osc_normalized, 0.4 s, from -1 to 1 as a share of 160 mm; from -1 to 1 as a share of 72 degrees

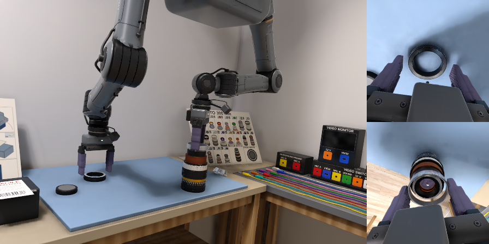R 67 -53 168, 0 0 -100, 55 -83 0, 71. L 307 195 45, -1 1 -100, -1 -100 -1, 90. Base. Camera -604 655 334, 73 -68 -10, -68 -73 9

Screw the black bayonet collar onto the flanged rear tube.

[-0.002, 0.005, -0.091, 0.000, 0.000, 0.000, -0.24, -0.001, 0.003, -0.098, -0.006, 0.000, 0.001, -0.27, 0.000, 0.000, 0.000]
